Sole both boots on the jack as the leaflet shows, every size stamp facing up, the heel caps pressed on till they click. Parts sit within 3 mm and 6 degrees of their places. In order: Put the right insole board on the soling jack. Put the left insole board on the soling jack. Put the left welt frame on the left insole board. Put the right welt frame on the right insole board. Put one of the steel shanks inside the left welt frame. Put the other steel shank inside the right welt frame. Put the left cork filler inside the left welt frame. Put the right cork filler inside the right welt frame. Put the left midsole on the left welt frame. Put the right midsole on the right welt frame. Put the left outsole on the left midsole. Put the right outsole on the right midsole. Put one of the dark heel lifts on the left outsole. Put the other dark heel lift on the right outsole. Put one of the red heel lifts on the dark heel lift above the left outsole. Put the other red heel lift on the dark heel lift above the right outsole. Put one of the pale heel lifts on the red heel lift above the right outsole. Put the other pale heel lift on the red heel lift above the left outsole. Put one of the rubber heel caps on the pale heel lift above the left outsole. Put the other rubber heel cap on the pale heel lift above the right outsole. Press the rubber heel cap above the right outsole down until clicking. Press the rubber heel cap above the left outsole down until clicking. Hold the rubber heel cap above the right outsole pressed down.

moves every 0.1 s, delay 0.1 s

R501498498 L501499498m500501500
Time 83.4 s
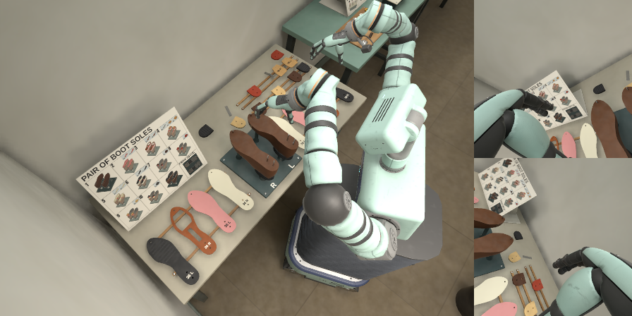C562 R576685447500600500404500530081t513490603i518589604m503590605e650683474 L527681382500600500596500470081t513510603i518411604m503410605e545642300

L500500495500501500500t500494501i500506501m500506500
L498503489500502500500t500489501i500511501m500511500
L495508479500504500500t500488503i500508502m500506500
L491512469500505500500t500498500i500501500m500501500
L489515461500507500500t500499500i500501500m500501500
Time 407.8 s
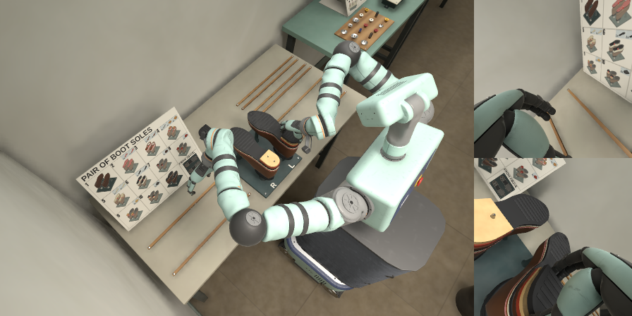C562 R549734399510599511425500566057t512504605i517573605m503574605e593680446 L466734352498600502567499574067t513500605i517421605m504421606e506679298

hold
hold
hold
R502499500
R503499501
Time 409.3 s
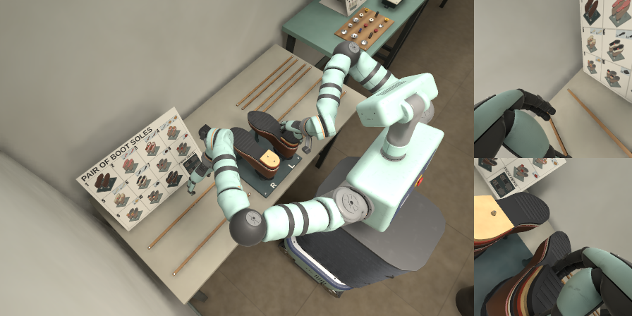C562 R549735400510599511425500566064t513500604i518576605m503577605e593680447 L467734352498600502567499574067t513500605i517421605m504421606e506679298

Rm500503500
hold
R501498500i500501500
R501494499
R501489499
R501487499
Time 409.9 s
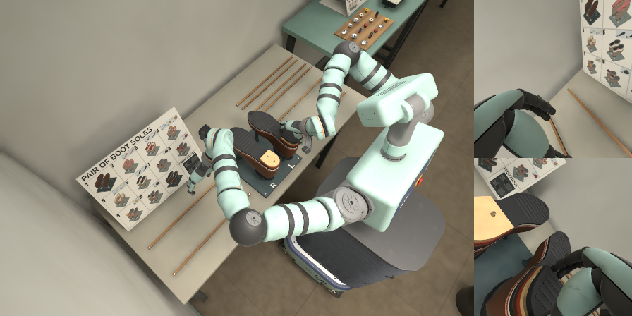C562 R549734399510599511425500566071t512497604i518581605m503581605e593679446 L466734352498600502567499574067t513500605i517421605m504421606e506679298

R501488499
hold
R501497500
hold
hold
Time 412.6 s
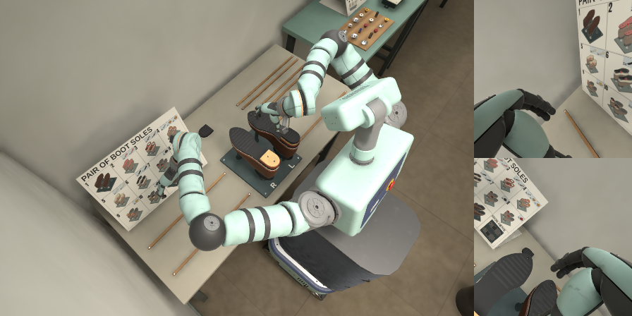C562 R518708395501600501425500566071t512497604i518581605m503581605e571668445 L436735348499600502567499574067t513500605i517421605m504421606e475679294

R507497501499500501500 B514517499
R507497501
hold
hold
hold
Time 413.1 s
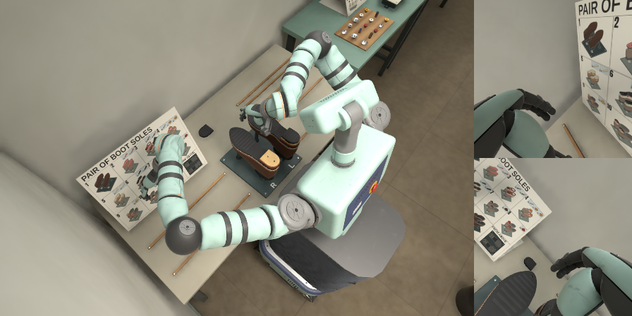C562 R513707394500600500425500566071t512497604i518581605m503581605e566667444 L430733348498600502567500574067t513500605i517421605m504421606e469679293

hold
hold
hold
hold
hold
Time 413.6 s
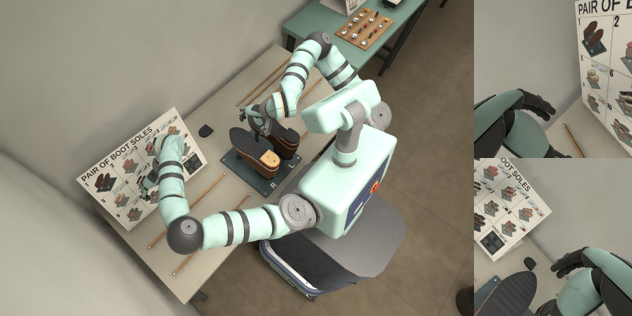C562 R511708394500600500425500566071t512497604i518581605m503581605e566668444 L429734348498600502567499574067t513500605i517421605m504421606e469679294

hold
L503497505500503500500t500497500i500504500m500503500
L506495512500506500500t500496500i500503500m500501499
L512491520500510500500t500488501i500508501m500504500
L518488527500514500500t500498500i500501500m500501500
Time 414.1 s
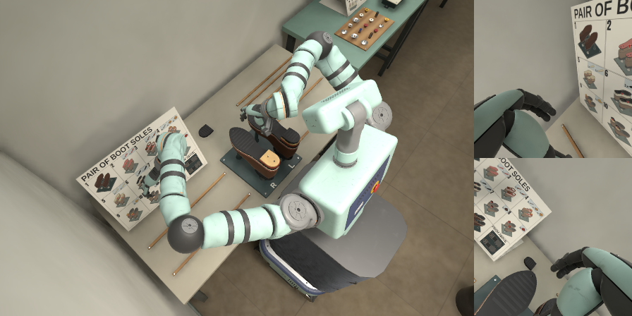C562 R512707394500600500425500566071t512497604i518581605m503581605e566668444 L431733351498600502572499569062t513497605i517424605m504423605e469678296

L523488533500516500500t500501500m500502500
L525489537500518500500
L527490540500519500500
L528491543500518500500
L528493545500518500500
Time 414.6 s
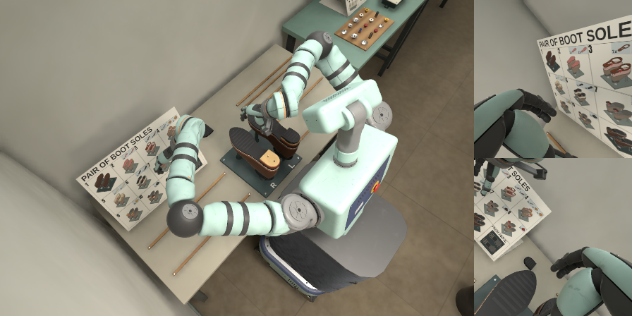C562 R512707394500600500425500566071t512497604i518581605m503581605e566668444 L443728371499600502591500542059t513496605i517425605m504425605e468675308

L527495546500518501500
L525498547501518500500
L523501548501518500500
L521506548500518500500
L518511547500518500500
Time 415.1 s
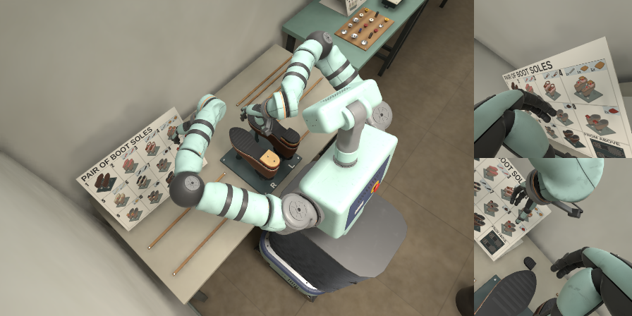C562 R512707394500600500425500566071t512497604i518581605m503581605e566668444 L456727398499600502600501509059t513496605i517425605m504425605e468676328

L515516546500519500500
L513520544501519500500
L510524541501518500500
L507529538501518501500
L504534535501519501500
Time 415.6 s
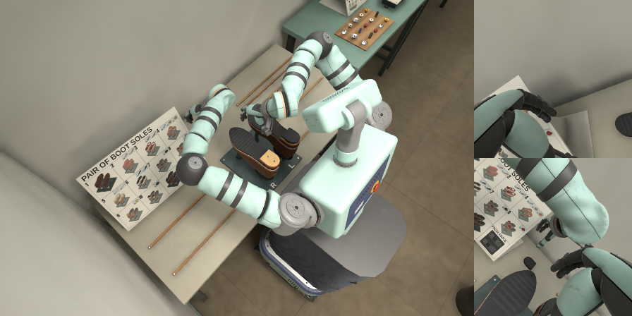C562 R512707394500600500425500566071t512497604i518581605m503581605e566668444 L463739422500600500596500474059t513496605i517425605m504425605e469689344

L502538531500519500500
L500542526500519500500
L498545522501518500500
L496544517501516500500
L496541511501513501500
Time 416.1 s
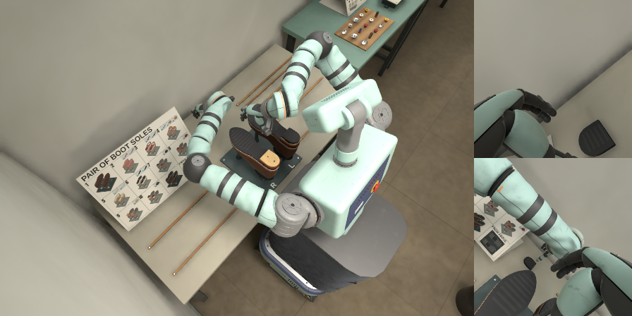C562 R512707394500600500425500566071t512497604i518581605m503581605e566668444 L464762438501600500581499442059t513496605i517425605m504425605e470709351

L497531505501509501500
L498520501
L499510500500502500500
L500502499500501500500
hold
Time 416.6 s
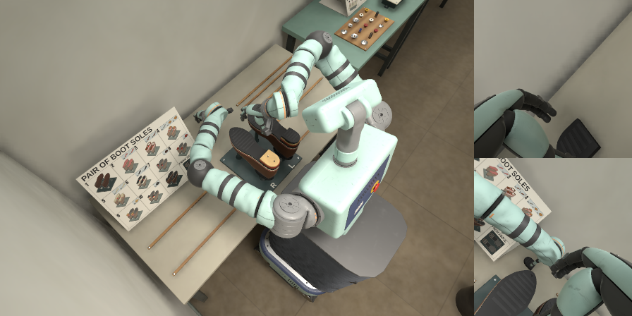C562 R512707394500600500425500566071t512497604i518581605m503581605e566668444 L462775441500600500574500432059t513496605i517425605m504425605e470716352

hold
hold
hold
L499506498
L499513498
L500516498
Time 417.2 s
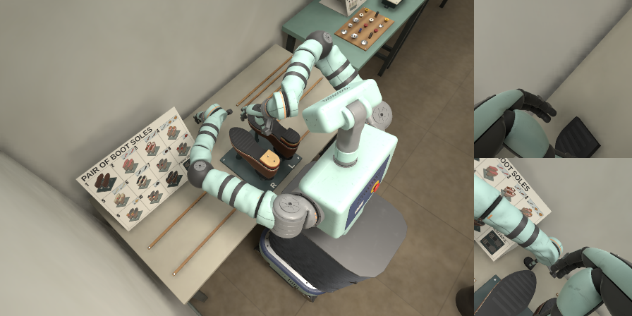C562 R512707394500600500425500566071t512497604i518581605m503581605e566668444 L462778441500600500574500433059t513496605i517425605m504425605e470717352

L500517499
L501513499
L501508499
L501503499
hold
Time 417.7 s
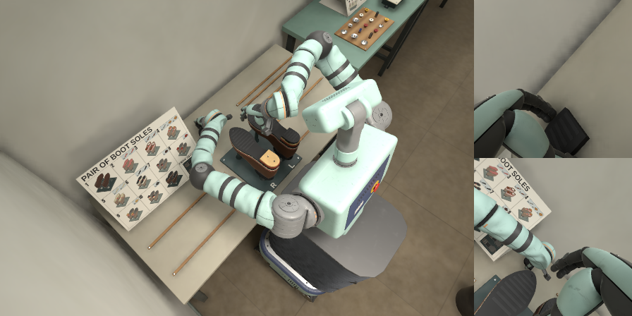C562 R512707394500600500425500566071t512497604i518581605m503581605e566668444 L462785440500600500574500433059t513496605i517425605m504425605e471721352

hold
Lt500499500i500503500m500503500
Lt500497500i500504500m500504500
hold
Lt500501500i500501500m499500500
Lt500496500i500503500m500502500
Lt500492500i500506500m500503500
Lt501489500i500507500m500504500
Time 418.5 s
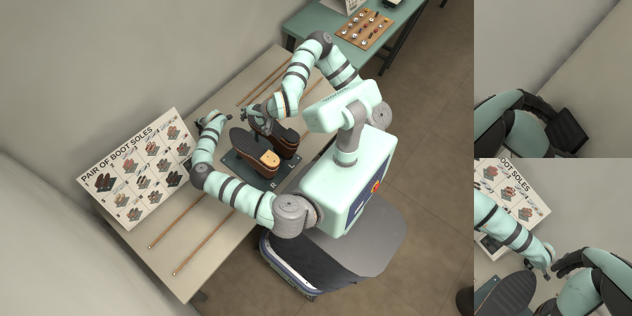C562 R512707394500600500425500566071t512497604i518581605m503581605e566668444 L462785440500600500574500433052t513493605i517429605m504428605e471721352

Lt501492500
Lt501492499i500507500m500504500
Lt500491499
Lt500490499i500509499m500504500
Lt500489499i500509499m500505499
hold
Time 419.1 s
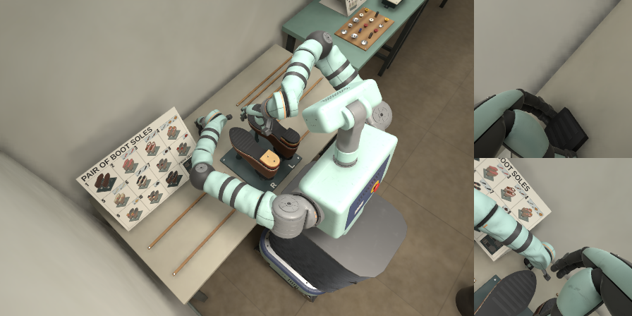C562 R512707394500600500425500566071t512497604i518581605m503581605e566668444 L462784440500600500574500433047t513490605i518431606m503431605e471721352

hold
hold
L501498500
L501496500
L501494499
L501492499
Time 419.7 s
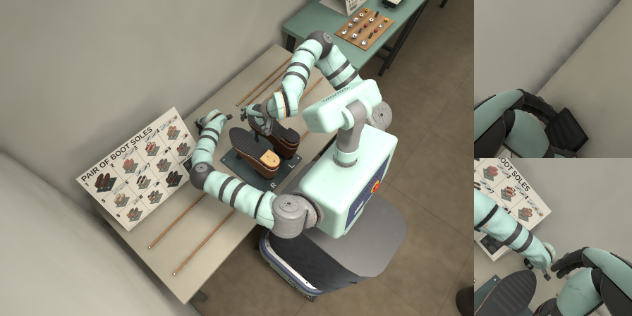C562 R512707394500600500425500566071t512497604i518581605m503581605e566668444 L462784440500600500574500433046t512491605i518432605m503432605e471721352

L501489499
L501486498500499500500
L501482495500498500500
L501473491500496500500
L502463487500494500500
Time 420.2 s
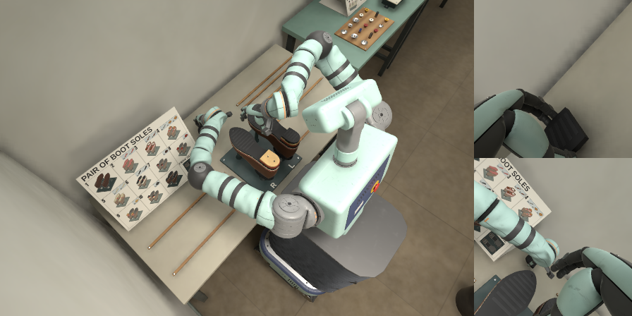C562 R512707394500600500425500566071t512497604i518581605m503581605e566668444 L462777439500600500575500434046t512491605i518432605m503432605e469716350

L504456482500491500500e493472490
L505453479500489500500e494468489
L504453476499488500500
L503454473499486500500
L501456470499484500500
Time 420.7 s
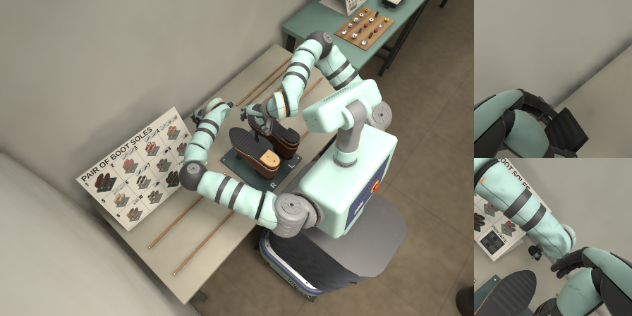C562 R512707394500600500425500566071t512497604i518581605m503581605e566668444 L463753428500600501587501450046t512491605i518432605m503432605e466699342

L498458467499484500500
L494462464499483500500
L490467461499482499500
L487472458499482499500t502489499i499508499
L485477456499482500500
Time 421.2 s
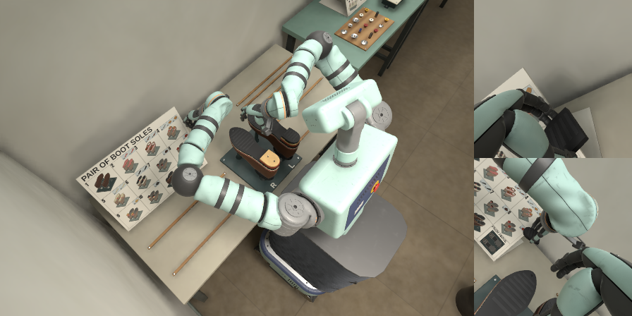C562 R512707394500600500425500566071t512497604i518581605m503581605e566668444 L459733408500600501598500480046t512491605i518432605m503432605e465684328

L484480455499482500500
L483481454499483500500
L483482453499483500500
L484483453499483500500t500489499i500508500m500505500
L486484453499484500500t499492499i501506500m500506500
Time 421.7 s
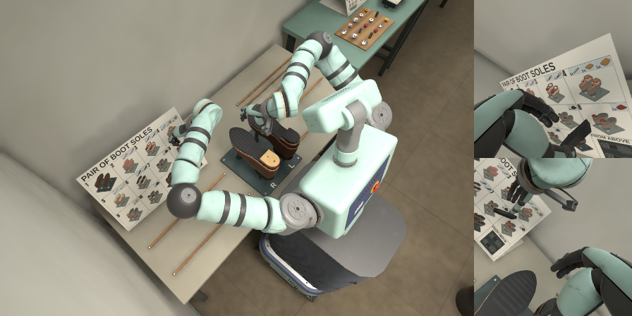C562 R512707394500600500425500566071t512497604i518581605m503581605e566668444 L450724383500600501599500512032t514482604i517439605m503435604e467676309

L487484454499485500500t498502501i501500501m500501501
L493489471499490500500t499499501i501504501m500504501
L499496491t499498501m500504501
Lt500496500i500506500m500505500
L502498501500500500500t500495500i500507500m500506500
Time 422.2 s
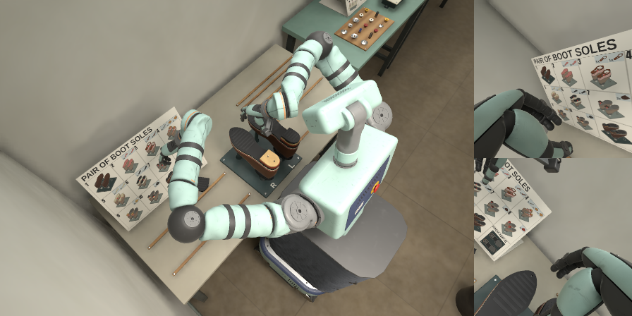C562 R512707394500600500425500566071t512497604i518581605m503581605e566668444 L446719368500600500596500529022t513478605i518444606m503441606e469674300

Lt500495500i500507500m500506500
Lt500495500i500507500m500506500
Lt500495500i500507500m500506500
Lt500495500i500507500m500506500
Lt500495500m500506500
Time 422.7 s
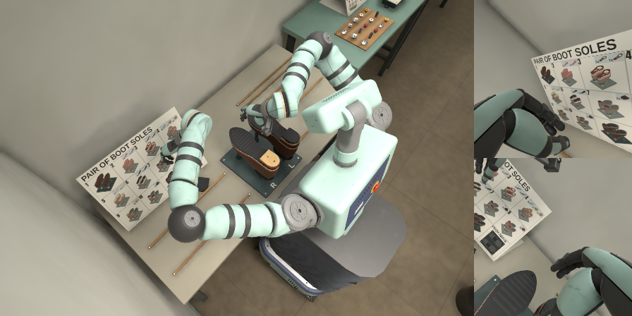C562 R512707394500600500425500566071t512497604i518581605m503581605e566668444 L446719368500600501596500529006t513471605i518454606m503450606e469674300

L502500500t500501500i500497500m500499500
L503505501500501500500t500508500i500484501m500491500
L505512502500503500500t500514499i499484500m500486499
L510522504500506500500t500518500i499481500m500483500
L513532505500507500500t500519500i500482499m500483500
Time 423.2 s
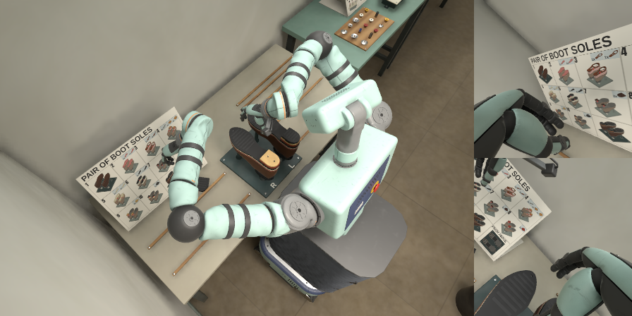C562 R512707394500600500425500566071t512497604i518581605m503581605e566668444 L447724369500600500597500526022t513477605i518444606m503443605e468677300

L515540506500508500500t500515500i500485499m500486500
L516544507500510500500
L517545507500511500500i500496500
L517545507500512500500
L517545507500513500500
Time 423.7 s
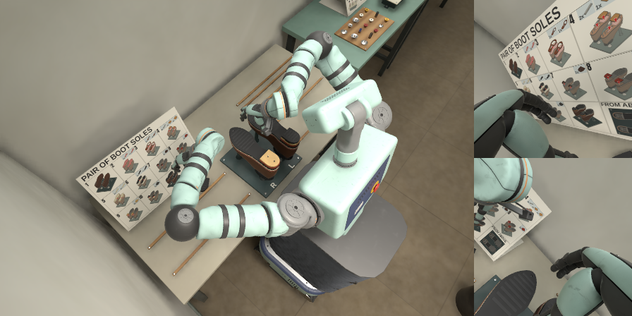C562 R512707394500600500425500566071t512497604i518581605m503581605e566668444 L455748372500600500600500508056t513495605i518426605m503427605e464687304

L517545507500513500500
L514542506501511500500
L511537504501509500500
L507527502500505500500
L504516501500502500500
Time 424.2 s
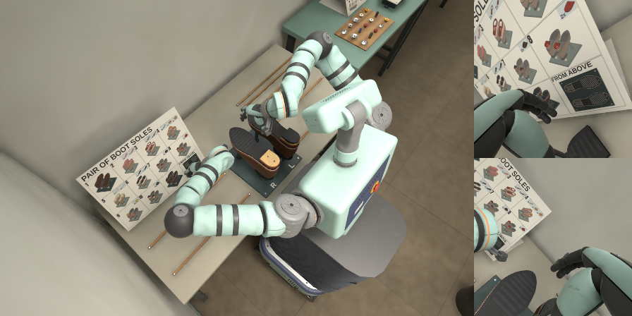C562 R512707394500600500425500566071t512497604i518581605m503581605e566668444 L462771376500600500599500487056t513495605i518426605m503426605e461699308

L502507500
hold
L501498500
hold
hold
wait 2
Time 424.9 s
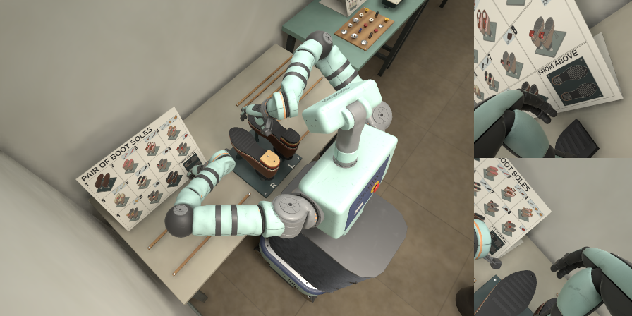C562 R512707394500600500425500566071t512497604i518581605m503581605e566668444 L462775376500600500599500486056t513495605i518426605m503426605e461701309

hold
L501498501
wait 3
L502505499
L501512499500501500500
L501516499
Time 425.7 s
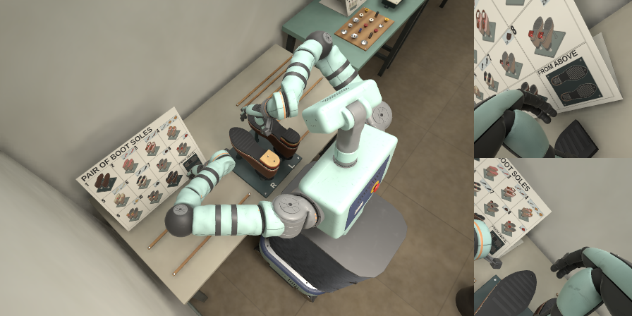C562 R512707394500600500425500566071t512497604i518581605m503581605e566668444 L462777376500600500599500486056t513495605i518426605m503426605e460703309

L501516499
L501513500
L502508500
L502503500
L501500500
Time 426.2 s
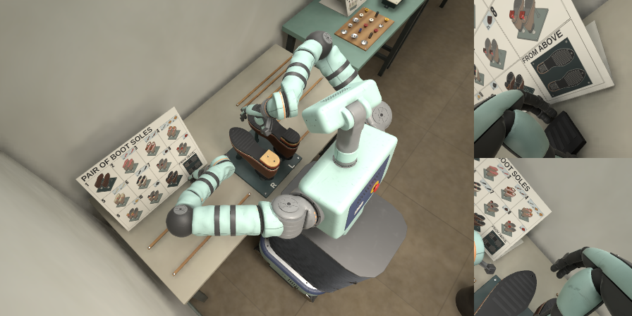C562 R512707394500600500425500566071t512497604i518581605m503581605e566668444 L462784376500600500599500486056t513495605i518426605m503426605e460707311

hold
Lt499498500i500502500m500503500
Lt500497500m500501500
Lt500492500i500504500m500502500
Lt500488500i500507500m500504500
Lt500492500i500505500
Lt500491499i500506500m500505500
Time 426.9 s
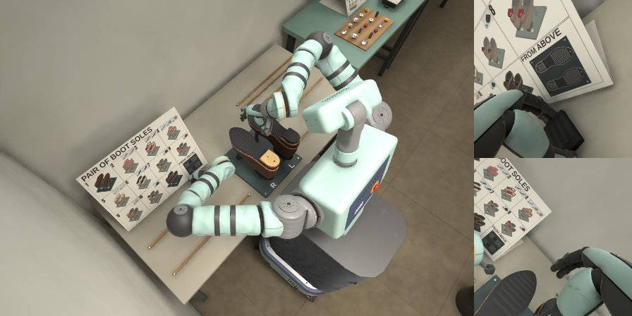C562 R512707394500600500425500566071t512497604i518581605m503581605e566668444 L462784376500600500599500486048t513489605i518429605m503429605e460707311

hold
Lt500490498i500508499m500506499
hold
hold
Lt501489499
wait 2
L501497500
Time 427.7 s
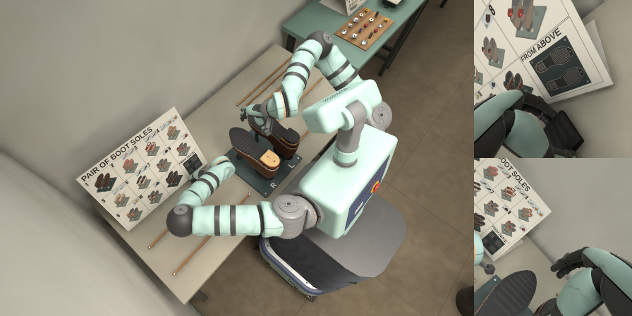C562 R512707394500600500425500566071t512497604i518581605m503581605e566668444 L462784376500600500599500486046t513490604i518431605m503430605e460707311

L501495500
L501494500
L502492500
L502490499
L499488496500498500500
